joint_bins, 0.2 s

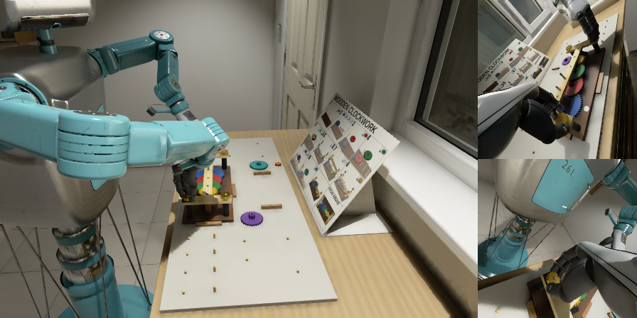R joints 103 43 -112 104 128 -59 -78, 387 -134 93, 0 -1 -100, -53 85 -1, 18, tips 14 31 123, 23 64 124, 7 64 124. L joints 110 52 -123 138 41 -50 70, 389 138 93, 0 1 -100, -82 58 0, 18, tips 16 -29 124, 24 -63 125, 5 -62 124. Torso joints 322. Base. Camera 480 -863 564, 5 89 -45, 100 -6 -1

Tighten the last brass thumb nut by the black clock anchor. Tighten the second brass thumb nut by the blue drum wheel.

141 144 109 154 105 176 198 9 128 128 128 128 128 128 128 128 128 133 133 122 113 168 166 47 8 128 128 128 128 128 128 128 128 128 129 128 128 128
